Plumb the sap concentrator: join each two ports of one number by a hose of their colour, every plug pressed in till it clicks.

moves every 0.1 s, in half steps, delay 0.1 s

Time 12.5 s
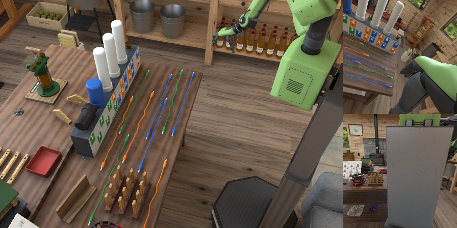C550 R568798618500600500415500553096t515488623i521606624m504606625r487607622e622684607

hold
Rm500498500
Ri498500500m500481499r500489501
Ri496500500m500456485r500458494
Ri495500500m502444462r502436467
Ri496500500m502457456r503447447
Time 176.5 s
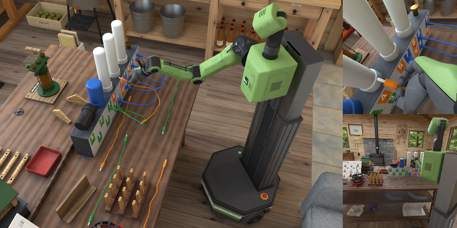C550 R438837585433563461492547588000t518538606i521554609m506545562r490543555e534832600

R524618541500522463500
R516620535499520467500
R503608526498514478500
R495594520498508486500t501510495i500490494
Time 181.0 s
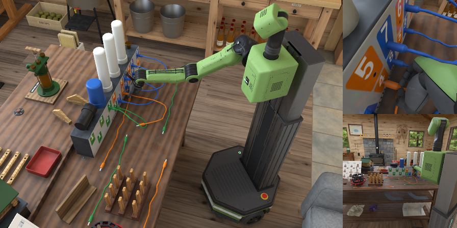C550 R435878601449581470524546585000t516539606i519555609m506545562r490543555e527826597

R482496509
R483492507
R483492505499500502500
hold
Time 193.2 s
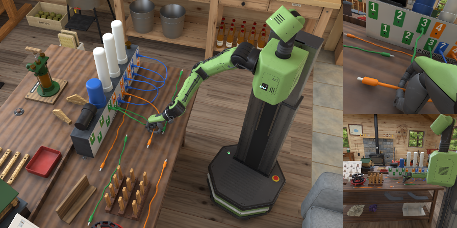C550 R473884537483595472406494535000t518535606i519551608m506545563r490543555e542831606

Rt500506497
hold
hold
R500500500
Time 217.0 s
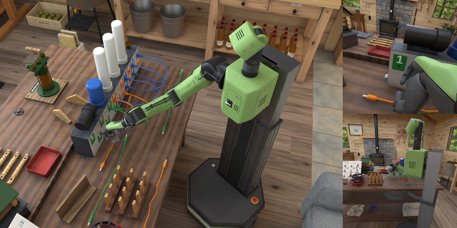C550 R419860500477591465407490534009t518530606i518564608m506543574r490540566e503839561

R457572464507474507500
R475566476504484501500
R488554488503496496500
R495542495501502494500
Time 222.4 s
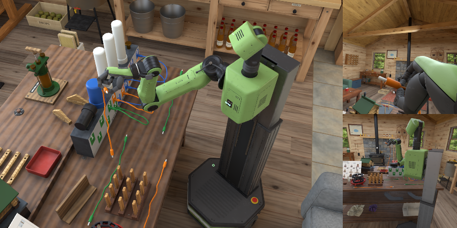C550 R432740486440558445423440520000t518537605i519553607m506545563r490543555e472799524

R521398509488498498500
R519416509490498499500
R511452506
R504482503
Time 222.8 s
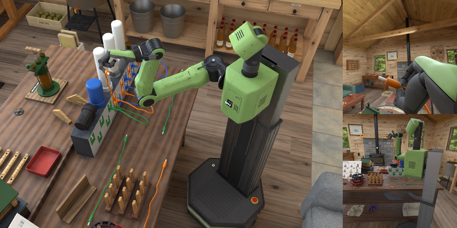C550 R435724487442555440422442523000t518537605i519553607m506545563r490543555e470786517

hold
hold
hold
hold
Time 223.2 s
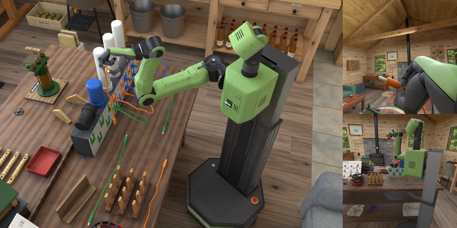C550 R435723488442555440422442523000t518537605i519553607m506545563r490543555e469783517

hold
R502500500500500500500
hold
hold
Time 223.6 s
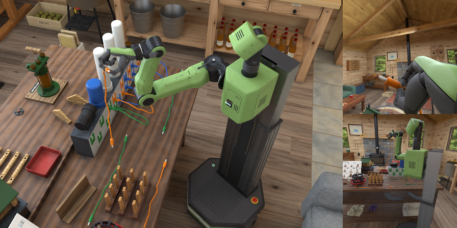C550 R436723488442555440422442523000t518537605i519553607m506545563r490543555e469783517

hold
hold
hold
B495500505
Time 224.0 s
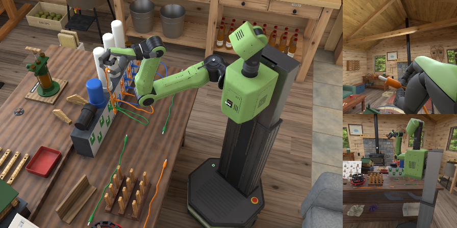C550 R436723488442555440422442523000t518537605i519553607m506545563r490543555e469783517

B487500513
B477500524
R508496501 B468499532
B459499541
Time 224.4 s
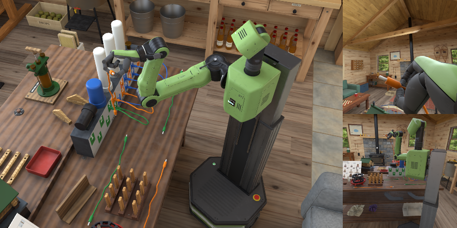C550 R442724484445555437421442519000t518537605i519553607m506545563r490543555e473784515

Rt501513493i502488493 B451498549
Rt500508496i501492496r500501500 B444497556
R504498501t500506498i501494498 B438497564
B434496569
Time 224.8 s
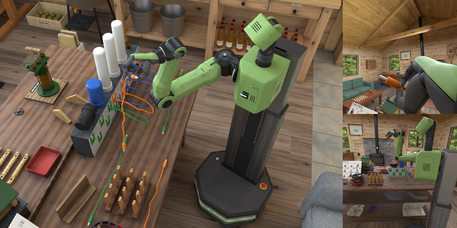C550 R467723477457555429418442505000t518537606i519553607m506545563r490543555e494784513

Ri501494497 B430495574
R502498501500500500500 B428495576
R500500500i501493496 B426495575
B427495576
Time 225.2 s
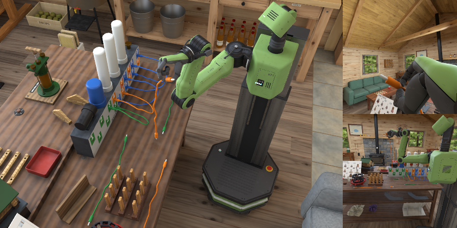C550 R500723474473555421419442487000t518537606i519554608m506545563r490544555e518784515

B428495576
Rt501508496 B431495573
B435495568
B441496562
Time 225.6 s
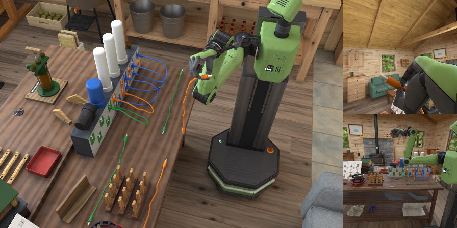C550 R529723477489555417423442472000t518537606i519554608m506545563r490544555e536784519

B447497554
B455497546
R497502497 B463498539
B472498528
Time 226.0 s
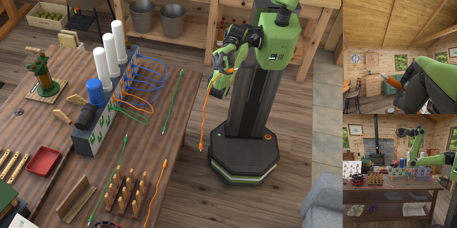C550 R553723484503555416429442460000t518537606i519554608m506545563r490544555e556784528

R498502497 B481499517
R496500498 B490499508
B497499499
R499502496500500500500 B501499489
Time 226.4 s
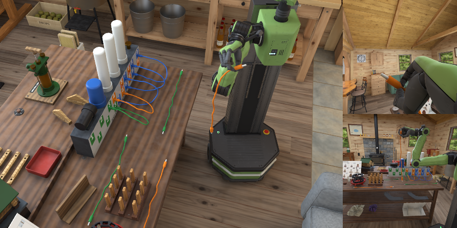C550 R557723488505555417430442458000t518537606i519554608m506545563r490544555e559784532

R501502497 B501499477
B500499466
R498498507 B500499454
B500499443
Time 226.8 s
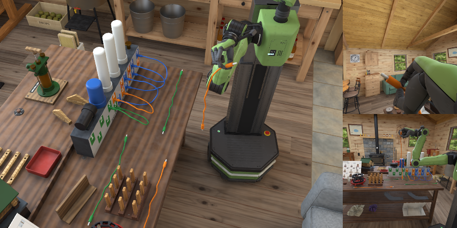C550 R544723495497555416426442465000t518537606i519554608m506545563r490544555e550784539

B500499434
R499500499500500500500 B499499428
B500499422
B500499418
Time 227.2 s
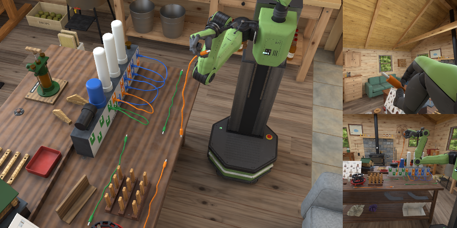C550 R519723515480555419421442481000t518537606i519554608m506545563r490544555e534784558

B500499416
R499500502 B499499418
B499499420
B499499423
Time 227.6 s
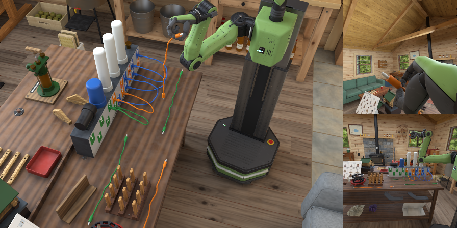C550 R498723541464555425418442497000t518537606i519554608m506545563r490544555e523784576

R502498501 B499499429
B499499436
B499499445
B499499455
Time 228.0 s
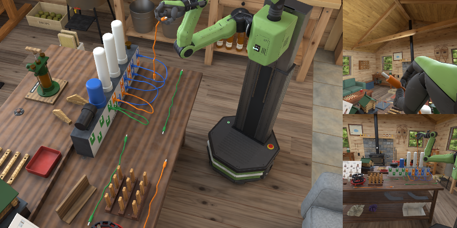C550 R485723570449555433419442514000t518537606i519554608m506545563r490544555e515783600

R500500498 B499499467
R501500496 B499498478
B499498490
R503500496
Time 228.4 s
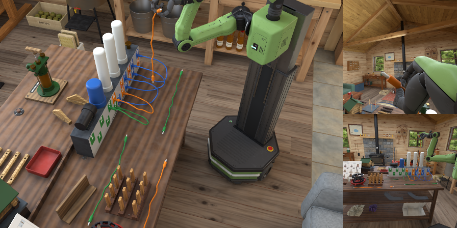C550 R480723583444555438421442521000t518537606i519554608m506545563r490544555e513784613

hold
hold
R500500500
hold
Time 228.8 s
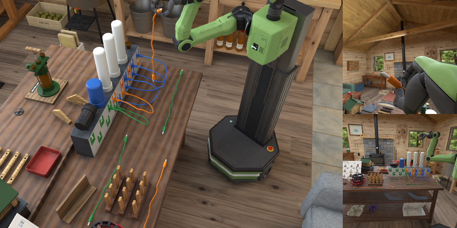C550 R481723583444555438421442520000t518537606i519554608m506545563r490544555e513784613

hold
hold
B500500500
hold
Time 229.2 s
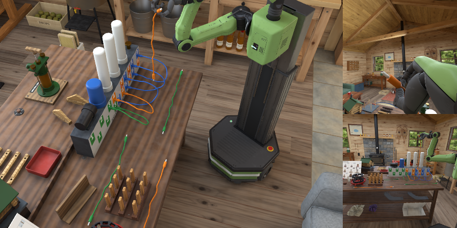C550 R481723583444555438421442520000t518537606i519554608m506545563r490544555e513784613

hold
hold
hold
hold
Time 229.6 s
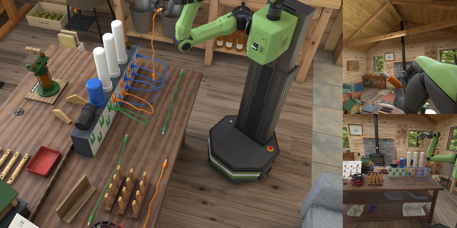C550 R481723583444555438421442520000t518537606i519554608m506545563r490544555e513784613

hold
hold
R516520480496494499500
R532542459490490498500
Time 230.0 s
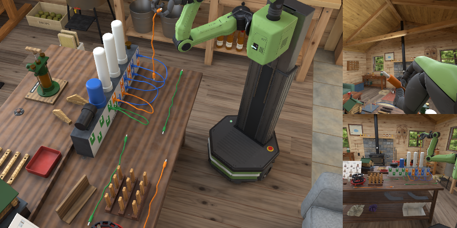C550 R481723583444555438421442520000t518537606i519554608m506545563r490544555e513784613

R548562439485484495500
R553570430481480491500
R556578427480478484500
R556580429479478480500
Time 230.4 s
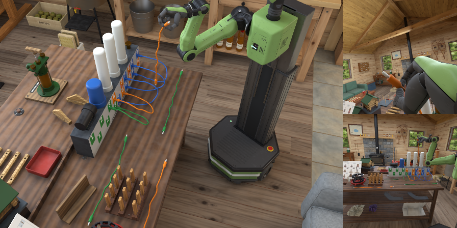C550 R492738568457549424415450516000t518537606i519554608m506545563r490544555e522800606

R555582431480478476500
R550584436483480472500
R540580448490486474500
R526576466498490477500
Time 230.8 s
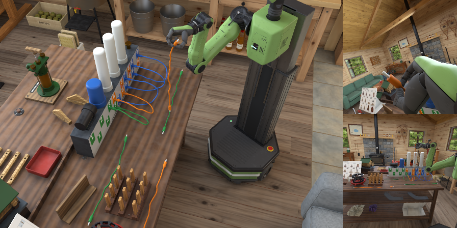C550 R503755555476545414406467510000t518537606i519554608m506545563r490544555e535816600

R503586492504500476500
R481600515511510474500
R468610531515516472500
R462610540519518475500t500507497
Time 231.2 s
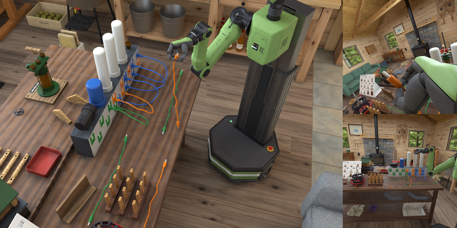C550 R502772556480552417402482512000t518537606i519554608m506545563r490544555e539824605

R448594554525522484500
R429576564530524491500
R418564571528526493500t500508497
R412564570523530488500t500507497
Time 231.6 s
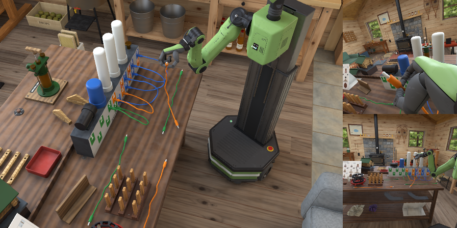C550 R490791567475568431404489524000t518537606i519554608m506545563r490544555e537830620

R412566570513534482500
R415568568508540479500t500509496i502491495
R420572569500544478500t500510495i502490494
R427572568494548477500t500512494i502489493
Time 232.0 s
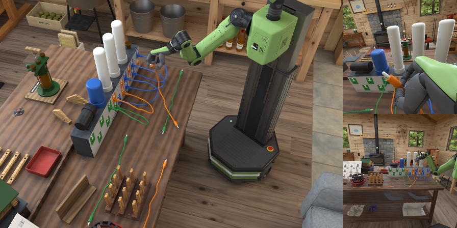C550 R470807583468577445414501551000t519537606i520554608m506546563r490544555e530828638

R439570568490550478500t500513493i501487492
R450568564487552479500t501514492i502486491
R462566562487552479500t501515492
R471566560489552480500t501513493i502487492
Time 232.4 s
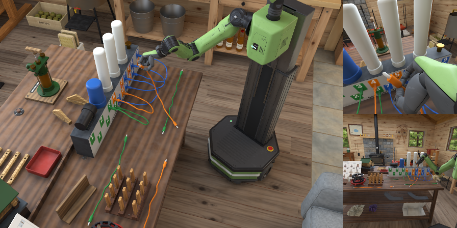C550 R460820595462578450435516574000t519538605i519554608m506546563r490544555e529827644

R479568561489552482500t501515492i503486491
R485572560491554482500t500511495i502489494
R493576562493554482500t500506497i501493496
R497582562495554483500
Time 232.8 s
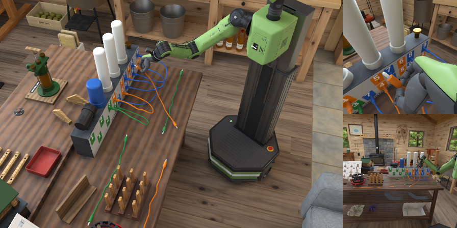C550 R455837609456581462474529592000t519538606i520554608m506546563r490544555e529827648

R499590561499554482500
R498596558502552480500
R495602552502550476500t500508497
R491604547504546476500t500509496i502491495
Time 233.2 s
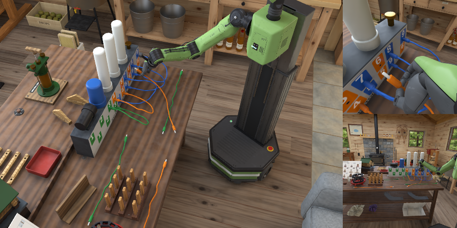C550 R455854620455586476509530595000t518537606i519554608m506546563r490544555e530828648

R487598538503530484500t500511495i502489494
R486588530501514492500t501512494i503488493
R486570520498502500500t501513492i502486491
R486554512497498504500t501515491i502485490
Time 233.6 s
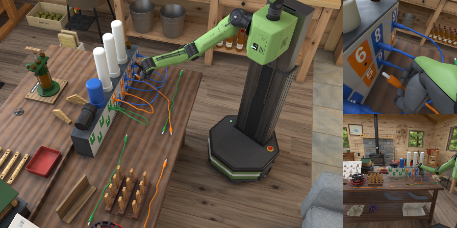C550 R452875628461591485529528592000t518538605i519554608m506546563r490544555e529827644

R486542508497496506500t501515492
R489534506497496506500t501513493i503487492
R493520503t500508496i501491495
R498506500500498502500t500506498i501493497
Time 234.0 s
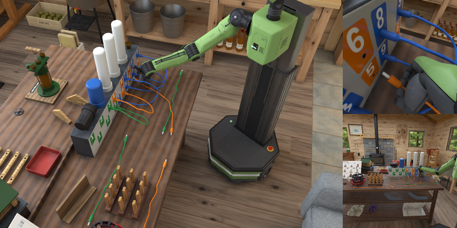C550 R449882629458589482526530592000t518538605i519554607m506546563r490544555e530828644

hold
hold
Rt500507497
hold
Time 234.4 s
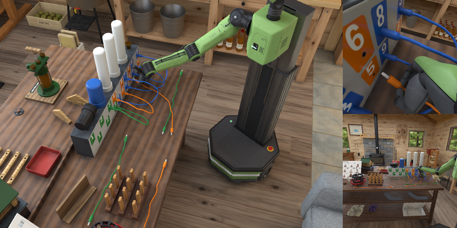C550 R449882629458589482525530592000t518537606i519554608m506546563r490544555e530828644

hold
R500498502
hold
hold
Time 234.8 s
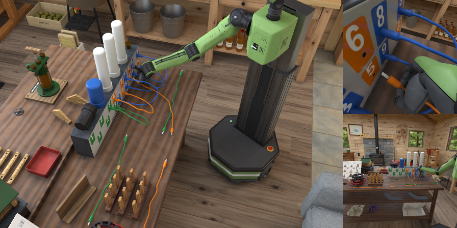C550 R449882629458589482525530592000t518537606i519554608m506546563r490544555e530828644

R500500500
hold
hold
hold
hold
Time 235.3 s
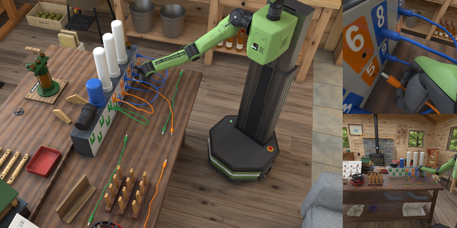C550 R449882629458589482525530592000t518537606i519554608m506546563r490544555e530828644

hold
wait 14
R494504497498500502500
R491510496
R489514496498500502500
